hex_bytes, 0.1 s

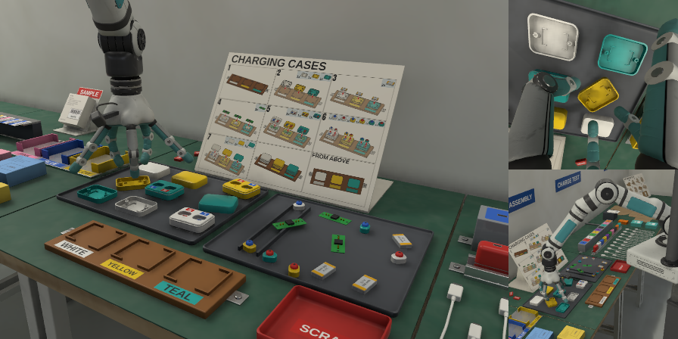R -249 312 868, 1 100 -1, -31 1 95, 70, tips 0 -43 147, 112 -36 130, 25 34 147, -25 34 147, -112 -36 130. Base. Camera 370, 1 35 94, 100 -2 0

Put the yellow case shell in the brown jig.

81F8448297FA7F18188EF800800800800800800800800800800800800800800800800800800
